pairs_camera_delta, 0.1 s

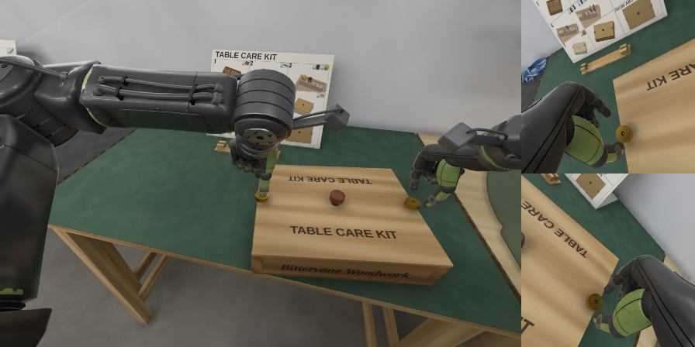R 315 38 435, 0 79 61, -1 -61 79, 18, tips 15 24 124, 15 70 126, 6 44 74, -10 40 66, -21 39 60. L 0 15 452, 0 78 62, 17 61 -77, 26, tips 15 -18 124, 15 -75 125, 6 -43 75, -10 -40 66, -21 -39 60. Base. Camera 416, 0 -78 -63

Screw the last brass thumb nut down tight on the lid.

R: position x=+0 y=+0 z=+0 rotation rx=+0.2 ry=-2.7 rz=-2.2 grip=+1 thumb thumb_x=+0 thumb_y=+0 thumb_z=+0 index index_x=+0 index_y=+1 index_z=+1 middle middle_x=+0 middle_y=+0 middle_z=+0 ring ring_x=+0 ring_y=+0 ring_z=-1 little little_x=+0 little_y=+0 little_z=+0 | L: position x=+1 y=+0 z=-1 rotation rx=+0.0 ry=-0.5 rz=-0.3 grip=-1 thumb thumb_x=+0 thumb_y=+0 thumb_z=+0 index index_x=+0 index_y=+0 index_z=+0 middle middle_x=+0 middle_y=+0 middle_z=+0 ring ring_x=+0 ring_y=+0 ring_z=+0 little little_x=+0 little_y=+0 little_z=+0 | base forward=+0 left=+0 turn_left=+0.0
